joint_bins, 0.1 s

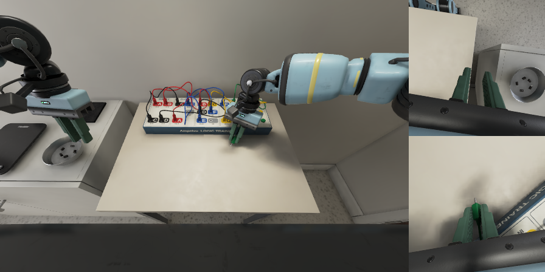R joints 128 25 -117 85 -58 70 -101, 506 -112 829, -29 17 -94, 51 86 0, 14. L joints 150 58 -118 111 -65 96 -138, 417 321 961, -29 3 -96, 11 99 0, 22. Torso joints 372. Base. Head 0 54. Camera 200 0 1264, 59 0 -81, 0 -100 0

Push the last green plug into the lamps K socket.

136 128 127 136 120 128 133 0 128 128 128 128 128 128 128 50 128 128 128 128 128 128
